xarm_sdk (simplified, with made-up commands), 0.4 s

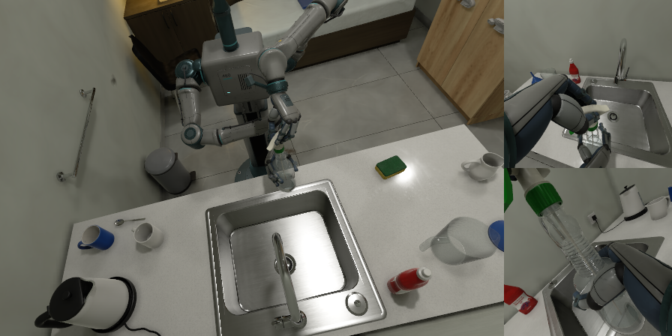R 566 158 149, 78 54 -31, 58 -81 5, 54, tips 17 12 121, 21 85 123, 4 78 123, -13 94 121, -28 89 104. L 543 140 335, 35 -38 -86, -75 -66 -2, 11, tips 20 -34 122, 26 -58 122, 6 -60 123, -13 -55 119, -27 -56 107. Camera 1036 147 961, -53 -12 -84, 5 98 -17
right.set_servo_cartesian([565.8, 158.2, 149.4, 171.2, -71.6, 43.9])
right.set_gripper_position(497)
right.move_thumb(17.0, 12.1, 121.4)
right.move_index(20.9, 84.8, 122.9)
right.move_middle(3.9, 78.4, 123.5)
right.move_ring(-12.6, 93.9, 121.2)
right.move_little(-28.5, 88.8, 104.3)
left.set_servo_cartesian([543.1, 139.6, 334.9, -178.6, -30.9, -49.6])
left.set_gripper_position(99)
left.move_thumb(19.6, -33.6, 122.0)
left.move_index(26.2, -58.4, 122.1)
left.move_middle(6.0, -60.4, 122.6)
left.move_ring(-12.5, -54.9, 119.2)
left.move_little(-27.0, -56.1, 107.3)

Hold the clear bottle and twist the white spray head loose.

right.set_servo_cartesian([567.1, 154.3, 148.7, 173.7, -71.8, 33.1])
right.set_gripper_position(362)
right.move_thumb(15.1, 47.1, 113.4)
right.move_index(19.0, 71.1, 123.0)
right.move_middle(4.1, 70.9, 121.8)
right.move_little(-24.1, 78.7, 106.4)
left.set_servo_cartesian([541.9, 140.3, 337.8, -179.6, -30.6, -36.5])
left.set_gripper_position(5)
left.move_thumb(19.5, -47.8, 115.6)
left.move_index(24.1, -51.7, 120.0)
left.move_middle(5.5, -55.2, 120.6)
left.move_ring(-12.0, -52.6, 118.8)
left.move_little(-27.3, -55.9, 107.6)
